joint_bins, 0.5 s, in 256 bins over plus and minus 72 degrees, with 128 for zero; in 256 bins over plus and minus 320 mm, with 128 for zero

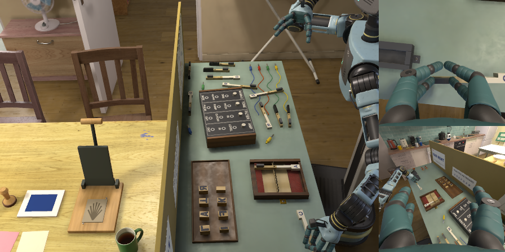R joints 80 18 -37 123 77 -77 118, 361 89 483, 29 87 -39, 94 -33 -4, 112, tips 19 -66 131, 19 66 131, -19 66 131, -19 -66 131. L joints -28 48 72 69 60 -84 47, 224 764 72, 43 14 -89, 29 -96 -1, 0, tips 19 11 127, 19 -5 126, -19 -21 130, -19 21 130. Torso joints 678. Base. Camera 417 1523 1264, 19 -72 -67, -97 -22 -4

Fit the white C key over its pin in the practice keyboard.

128 128 128 128 128 128 128 255 128 128 128 128 128 128 128 128 128 128 128 128 129 129 121 137 139 118 111 0 128 128 128 128 128 128 128 128 128 128 128 128 128 128 128 128
